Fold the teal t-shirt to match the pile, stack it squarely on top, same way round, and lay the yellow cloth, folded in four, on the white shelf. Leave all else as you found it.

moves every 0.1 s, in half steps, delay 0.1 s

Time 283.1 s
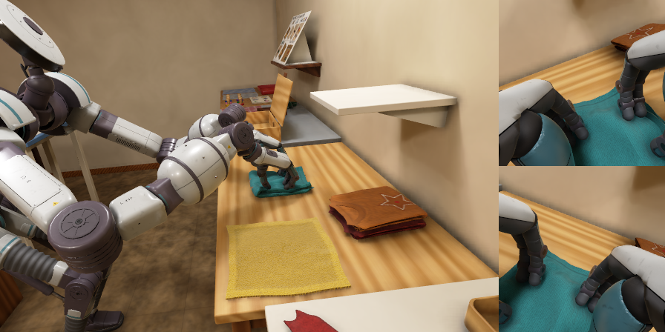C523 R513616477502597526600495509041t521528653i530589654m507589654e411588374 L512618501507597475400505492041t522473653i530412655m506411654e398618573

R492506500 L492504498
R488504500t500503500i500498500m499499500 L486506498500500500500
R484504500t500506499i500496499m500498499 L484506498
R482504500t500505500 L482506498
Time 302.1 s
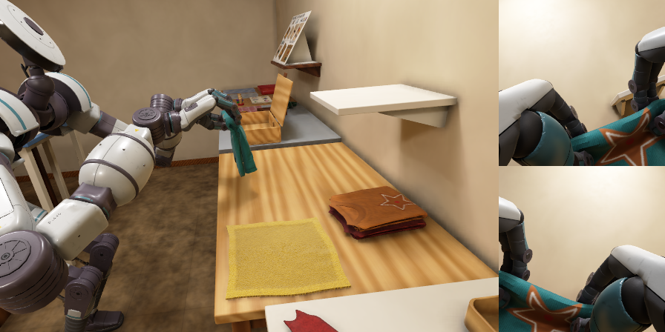C523 R479561480571559538561421509005t522547652i530571655m505573653e392589352 L475564508579559486439579491005t523453653i530429654m506426653e379626595

hold
hold
hold
hold
hold
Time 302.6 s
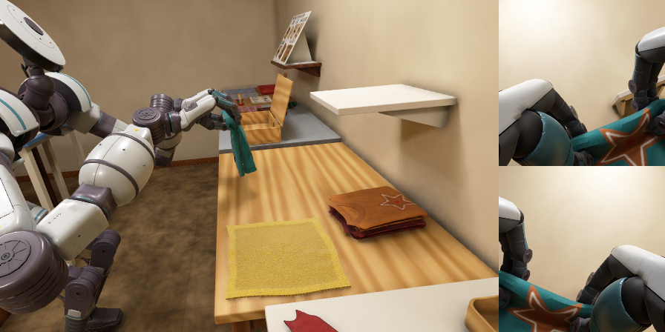C523 R479561480571559538561421509005t522547652i530571655m505573653e392589352 L475564508579559486439579491005t523453653i530429654m506426653e379626595

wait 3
B501497500
B503493500
B505489500
B507485500
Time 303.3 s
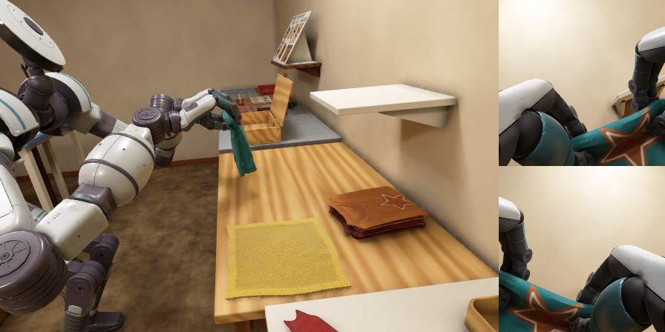C523 R480561480571559537561421509005t522547652i530571655m505573653e392589351 L476564508579559486439579490005t523453653i530429654m506426653e380626594

B509481500
B511478500
B512475500
B513472500
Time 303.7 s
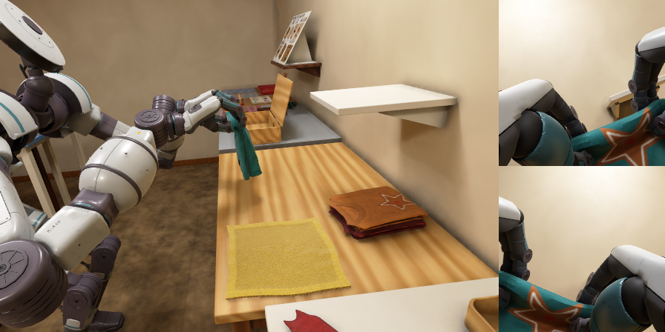C523 R484561472571559537561421509005t522547652i530571655m505573653e397589344 L480564499579559486439579490005t523453653i530429654m506426653e384626586

B514470500
B515468500
B516465500
B517463501
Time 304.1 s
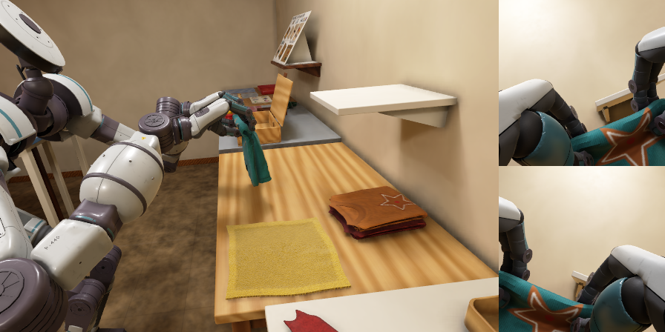C523 R492561459571559537561421509005t522547652i530571655m505573653e404589331 L487564487579559486439579491005t523453653i530429654m506426653e391626574

B518463501
B518462500
B518462500
B518462500
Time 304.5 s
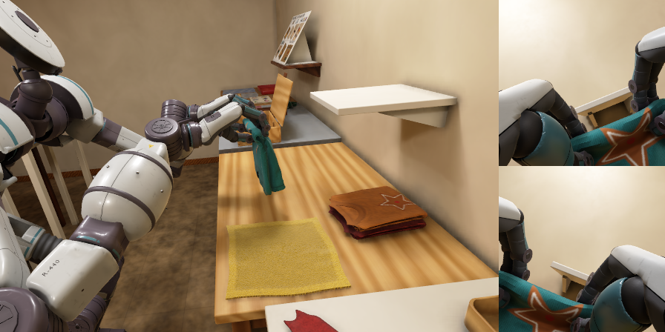C523 R501561444571559538561421509005t522547652i530571655m505573653e413589316 L497564472579559486439579490005t523453653i530429654m506426653e400626559

B518462500
B517463500
B516464500
B516466500
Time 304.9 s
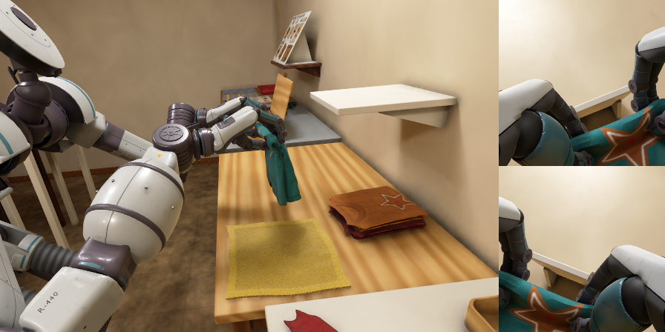C523 R510561428571559538561421509005t522547652i530571655m505573653e422589300 L506564456579560486439579490005t523453653i530429654m506426653e409626543

B515468500
B514470500
B513473501
B511476501
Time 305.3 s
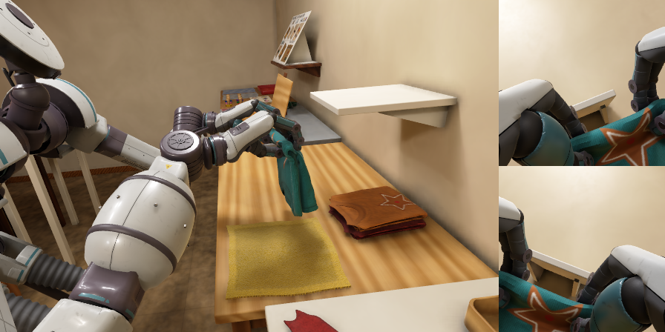C523 R518561415571559538561421509005t522547652i530571655m505573653e430589286 L514564442579560486439579490005t523453653i530429654m506426653e417626529

B509480500
B508483500
B507486500
B505490500
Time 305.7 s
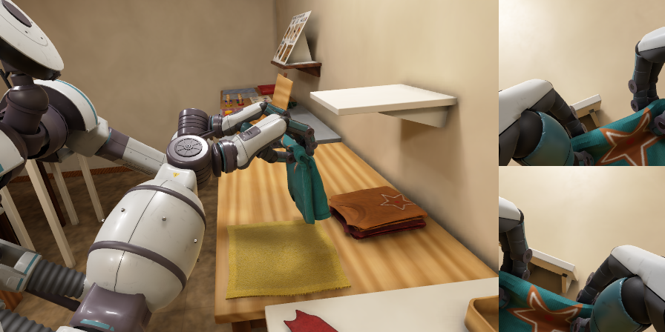C523 R523561406571559538561421509005t522547652i530571655m505573653e435589278 L519564434579559486439579490005t523453653i530429654m506426653e422626521

B503494500
hold
hold
hold
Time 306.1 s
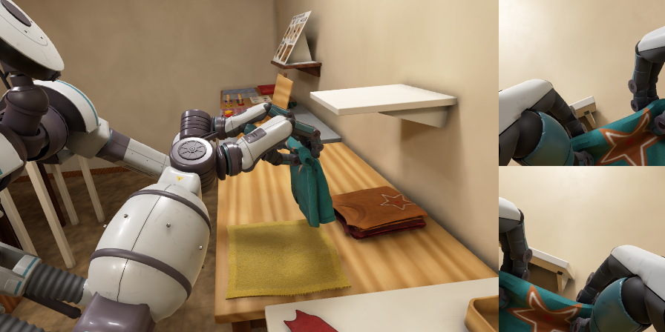C523 R525561403571559538561421509005t522547652i530571655m505573653e437589275 L520564431579560486439579490005t523453653i530429654m506426653e424626518

hold
hold
hold
hold
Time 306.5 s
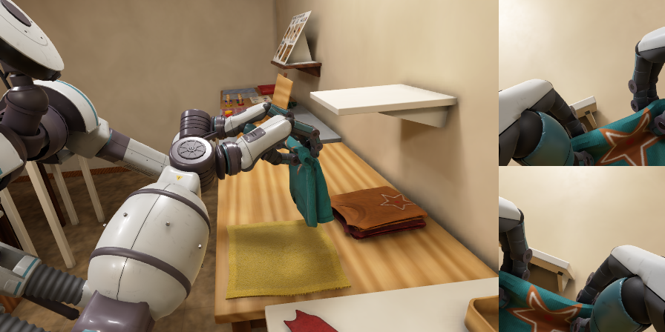C523 R524561404571559538561421509005t522547652i530571655m505573653e437589275 L520564431579559486439579490005t523453653i530429654m506426653e424626518

hold
hold
hold
hold
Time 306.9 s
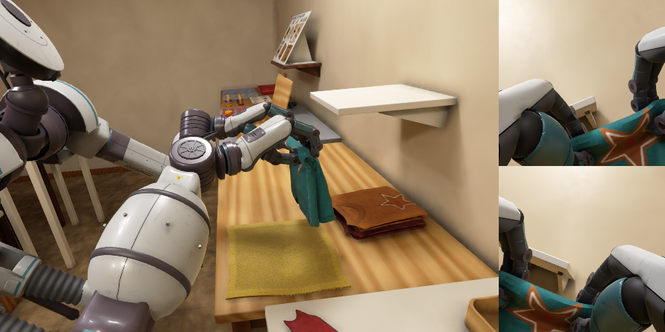C523 R524561404571559538561421509005t522547652i530571655m505573653e437589275 L520564431579559486439579490005t523453653i530429654m506426653e424626518

hold
R504506502 L502506502
R508512504500498502500 L506512504500498502500
R510516504 L508516504
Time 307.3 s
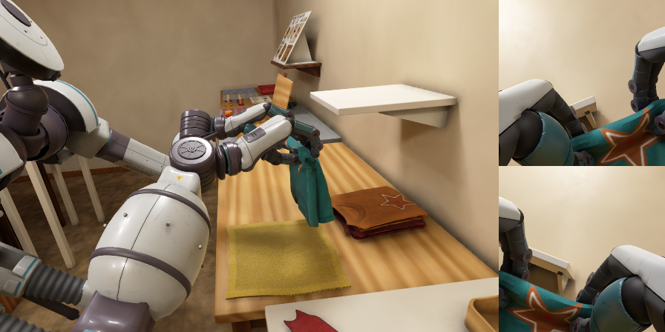C523 R525562404571559538561421509005t522547652i530571655m505573653e437590275 L520564431579559486439579490005t523453653i530429654m506426653e423626518

R510518504498498504500 L508516504500498504500
R510518506498498504500 L510516504
R512518506500498504500 L510516504498498502500
R514520504500498504500 L512518506498498504500
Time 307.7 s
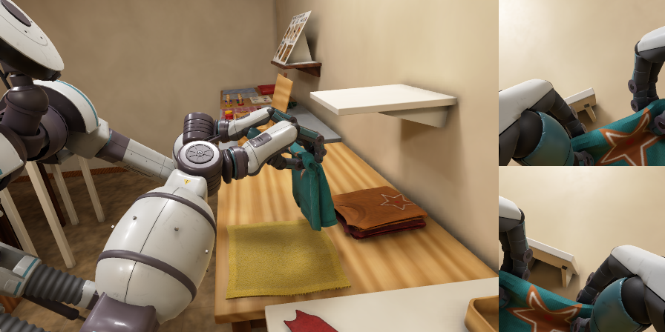C523 R527565405569561538563423511005t522547652i530571655m505573653e437590276 L522568432578561487438577489005t523453653i530429654m506426653e423627518

R516518506500496502500 L514520506500498504500
R516518506498496502500 L514518506500496504500
R516518506498498504500 L514518504500496504500e500500500
R516516506500498504500 L516516504500498504500
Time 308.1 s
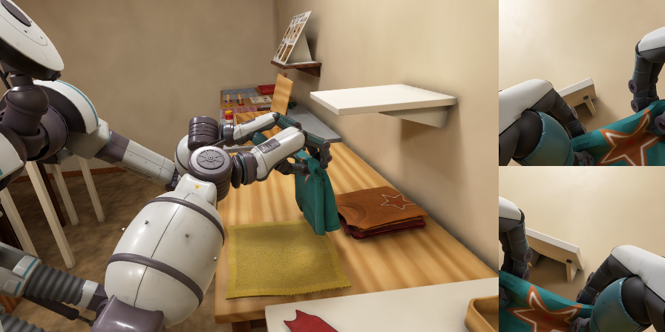C523 R530570406567563540564424513005t522547652i530571655m505573653e438592277 L525572433577563489436576487005t522453653i530429654m506426653e422628517

R518516506500496504500 L516516506498498504500
R520514506498496504500e510490502 L516514506498496504500
R522510506498498504500 L518512506500496504500
R524510504500498504500 L520510506
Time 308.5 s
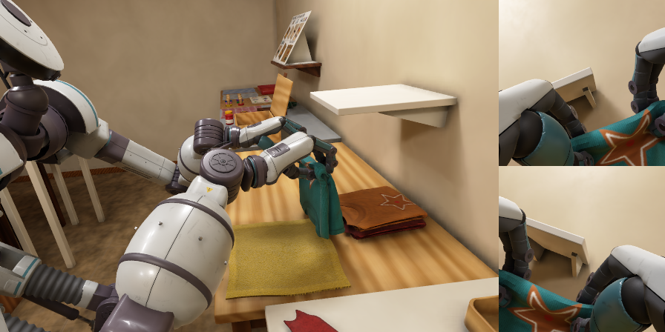C523 R534573408564565541566426515005t522547652i530571655m505573653e439591278 L528576434575565490434573485005t522453653i530429654m506426653e422628516

R522510506 L522508506500500502500
R524508506 L522506506
R524506506 L524506506500500498500
R526506506500500498500 L526504506e502494504
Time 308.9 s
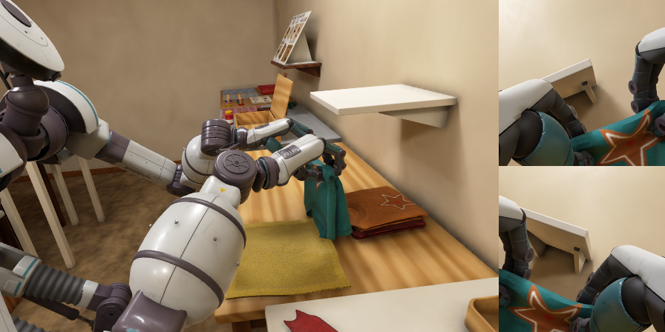C523 R539575409562567541567428515005t522547653i530571655m505573653e441591280 L533578436574567490432572485005t522453653i530429654m506426653e423628516

R526506506 L528504508e504492504
R528504506500500498500 L530504508500500498500e504494502
R530504506 L530504506e504496498
R530506506500500498500 L530504506500500496500e504496498
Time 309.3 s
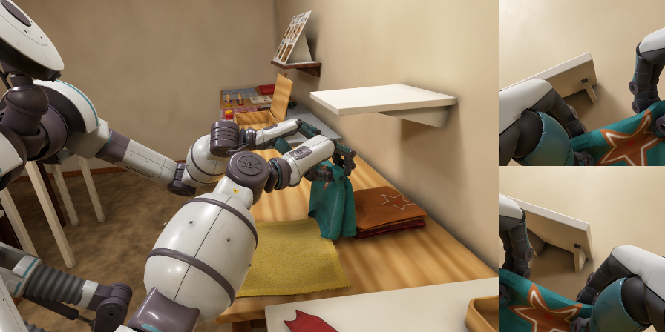C523 R545576410563566541567427515005t522547653i530571655m505573653e443592283 L539579437575566491433573485005t522453653i530429654m506426653e424627516

R530506506 L530506508
R530510506 L530510508500500500500
R530510508 L530510508
R530514508500500502500e514498514 L530514506500500502500
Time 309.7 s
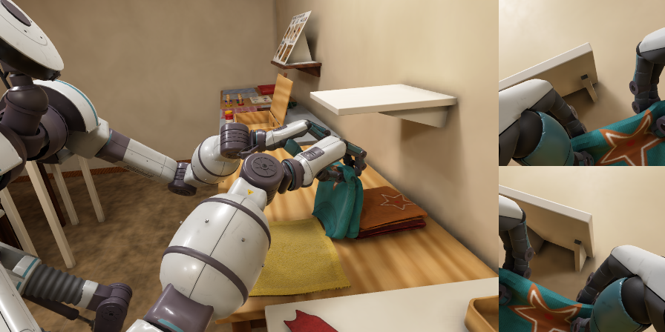C523 R552578412563566541566427515005t522547653i530571655m505573653e446593286 L546580439575565491434574485005t522453653i530429654m506426653e425626515

R532516506500500504500 L532516508500500504500
R532518506t500510497i500493497 L532516508498500504500
R530520508500500504500 L530518508498500504500e508492500
R530520508498500504500 L530520508500500504500
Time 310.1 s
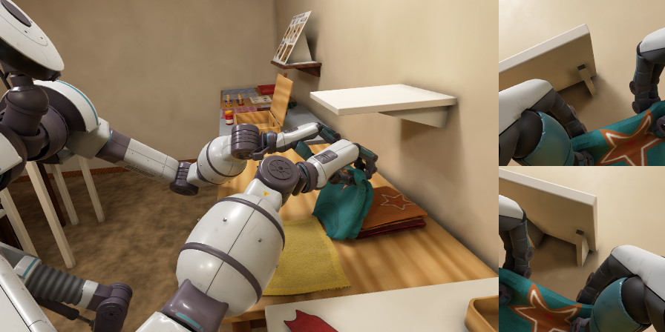C523 R558581413562567541567428516005t522547653i530571655m505573653e449593290 L552583440574567491433572485005t522453653i530429654m506426653e427625514

R530516506498500504500 L530518508500500504500
R530518506498500506500t500509497i500493498 L530518508498500506500
R530518506498500510500 L532516508498500508500
R530518508498500510500 L530518506498500510500
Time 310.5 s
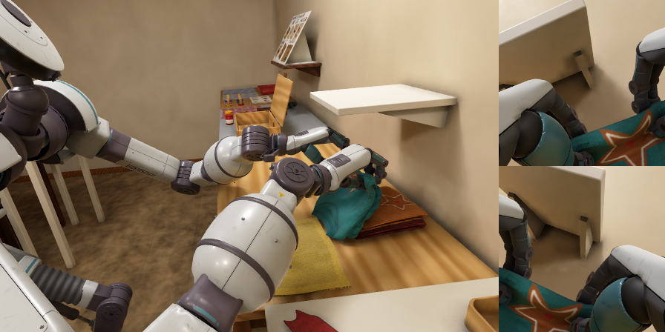C523 R565585415559570540570431517005t523547652i530571654m505573653e452593294 L559588442571570490430569484005t522453653i530429654m506426653e429624514

R530518508498500510500t500510497e520480516 L530518506498500510500
R530520508498500510500t500509498e520480516 L530518506498500510500
R530516506498500508500t500510497e518484516 L528518508496500508500t500490497
R528518506498500508500t500509497e516486518 L528518508496500508500t500491497
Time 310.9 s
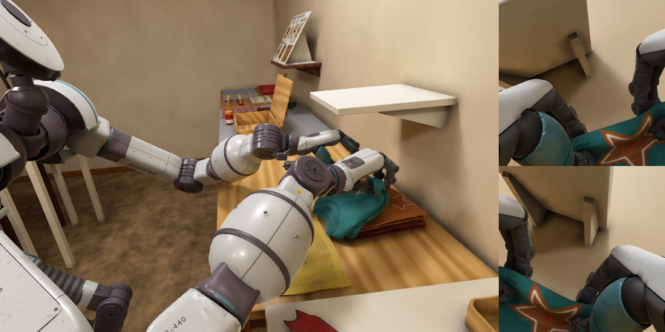C523 R572590417554575539575437518005t523547653i530571654m505573653e456589297 L566592443566575489425564483005t522453653i530429654m506426653e432621512

R526516506498502510500 L528516508498500510500
R526514506498500510500t500511496i499492497m501497499 L526512506498500508500t500490497
R526516506498500508500t500509497i499493498 L524514506498500508500t500491497
R526512504498500506500t500511496i499492497 L526514506498500508500e516484500
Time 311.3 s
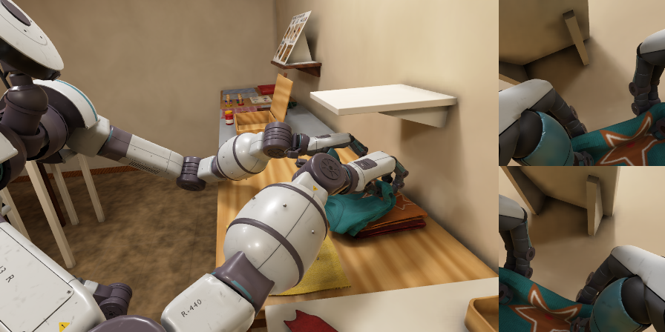C523 R577594418548579538580442519005t523547653i530571654m506573653e460586301 L572596445561579487421558481005t522453653i530429654m506426653e435619511

R524512506498500508500t500509497i500493498m500498500 L524512504498500508500t500490497
R522512506498500508500 L522512506498500508500t500491497
R522510504498500506500 L522510506500500506500
R522510504498500506500 L522510504500500506500
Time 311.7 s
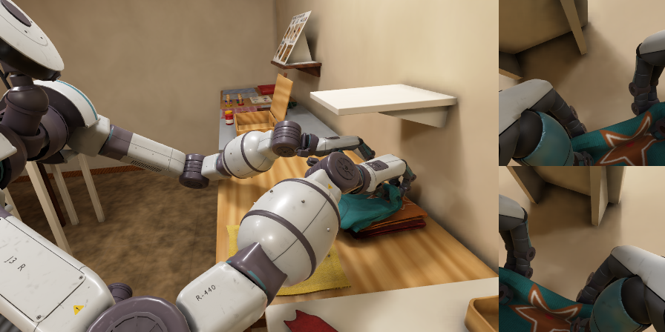C523 R582596419544582537582447519005t522547653i530571654m506573654e463583305 L576599446556582486418553481005t522453653i530429654m506426653e439615510

R520510506498500506500 L520510504498500506500
R520510504498500506500t500510497 L520510506498500506500
R518510502498500506500e512484514 L520508506498500506500
R516508504500500506500e512484514 L518506504498500506500
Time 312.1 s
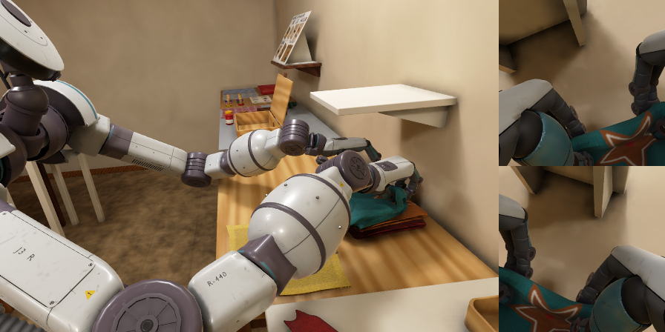C523 R587599420540584536585451520005t522547653i530571655m506573654e466581309 L581601447552584486415549480005t522453653i530429654m506426653e441613508

R516506504500502506500 L516506502498500506500
R516506504498502504500 L514508502500500504500
R514506504498500504500 L514506504500500504500
R514508502498500504500 L514506504498500504500
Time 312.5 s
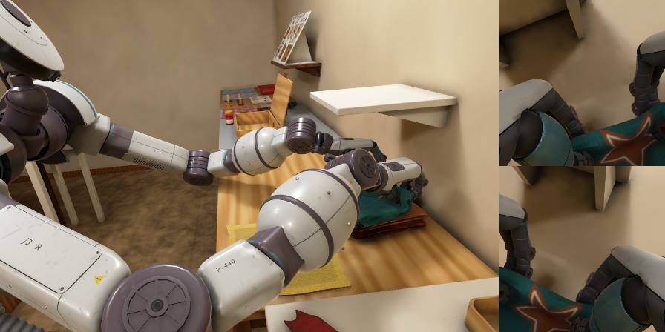C523 R591601421536586535587455520005t522547653i530571655m506573654e468578313 L585603448548586485413545480005t522453653i530429654m506426653e444611506

R512506504500500504500 L512504504
L506504502500500502500
R502500500
hold
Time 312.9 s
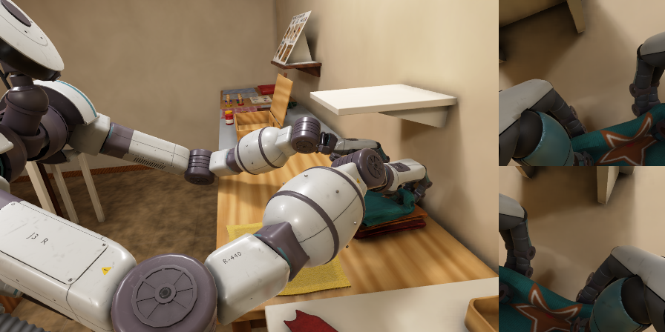C523 R593602421534587535588458520005t522547653i530571655m506573654e470577315 L587604448546587484412543479005t522453653i530429654m506426653e445610505

L500500500
hold
hold
R502502502498500502500 L502502502500500502500
R504502504498500504500 L504504502498502504500
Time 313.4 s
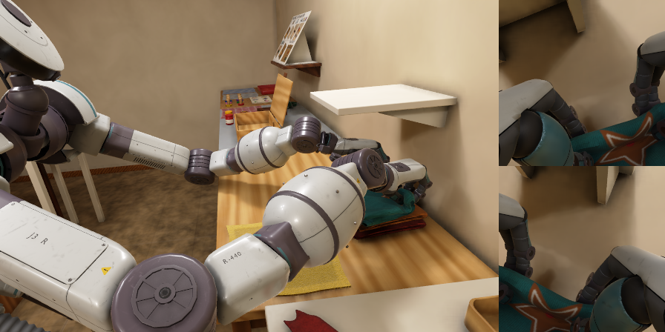C523 R593602421534587535588458520005t522547653i530571655m506573654e470577315 L587604448546588484412542479005t522453653i530429654m506426653e445609505

R506502504498500506500 L506504502498502504500
R506504502 L506502504500500504500
R506504502498500504500 L506502502500500504500
R504504502500500504500 L506502502498500504500
